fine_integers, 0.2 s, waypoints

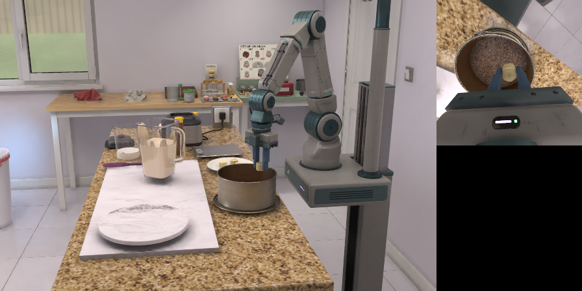R 341 199 141, 0 0 -100, -59 81 0, 30. Base. Camera 695 1783 669, -12 -95 -27, -99 13 -1
34144,19886,14112,9652,-29881,-33,2998,0,0,0

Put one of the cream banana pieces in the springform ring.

34340,19971,7606,9669,-29869,-31,2593,-2,0,5
